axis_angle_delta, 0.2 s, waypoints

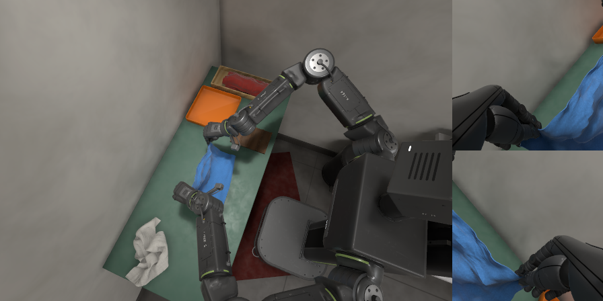R 593 -128 958, 17 4 -99, 96 21 17, 0, tips 12 42 104, 22 43 106, 2 39 105, -11 38 102, -24 40 91. L 593 97 958, 17 -3 -98, -96 21 -17, 0, tips 14 -37 105, 21 -40 105, 7 -41 107, -11 -39 102, -23 -40 92. Base. Camera 383 213 1783, 15 -36 -92, -93 -36 -1

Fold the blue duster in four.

right position: 2.3 0.0 -1.8; rotation: -0.11 -0.96 0.26 0.3; thumb: 0.3 2.1 -1.0; index: -0.6 -1.3 -0.6; middle: 0.2 -0.7 -0.4; ring: 0.0 0.0 0.0; little: 0.0 0.0 0.0
left position: 2.3 0.0 -1.8; rotation: 0.12 -0.92 0.37 0.2; thumb: 0.1 -2.3 -1.0; index: -0.5 1.0 -0.4; middle: -0.3 0.9 -0.5; ring: 0.0 0.0 0.0; little: 0.0 -0.1 0.0
base: 0.0 0.0 0.0
